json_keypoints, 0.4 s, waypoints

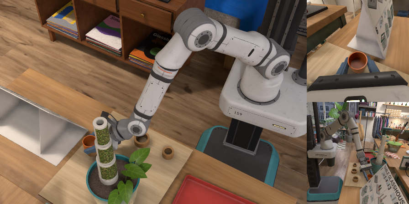R 517 -498 66, 31 -75 -58, -92 -39 0, 51. Camera 1109 5 1135, -61 -26 -75, -40 91 1
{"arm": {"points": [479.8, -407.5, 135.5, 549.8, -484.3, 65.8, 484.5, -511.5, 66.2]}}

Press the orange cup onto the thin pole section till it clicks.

{"arm": {"points": [483.2, -364.7, 278.9, 549.9, -437.8, 204.5, 495.3, -464.6, 206.8]}}
